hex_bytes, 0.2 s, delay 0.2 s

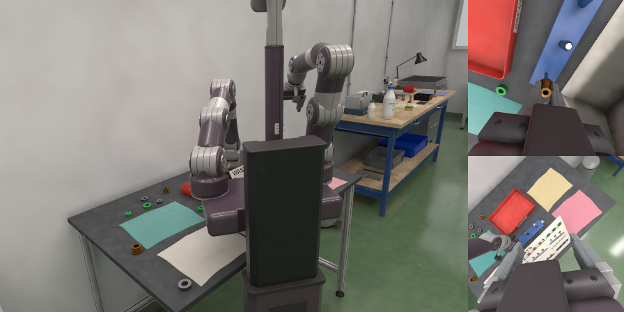R 212 294 1360, -11 84 53, 98 1 20, 94. L -29 664 1364, -1 100 1, 87 2 -49, 20. Base. Camera 761, -1 34 94, 100 4 0

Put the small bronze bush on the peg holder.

8008008008008008000008018008A3800800800D90800800800
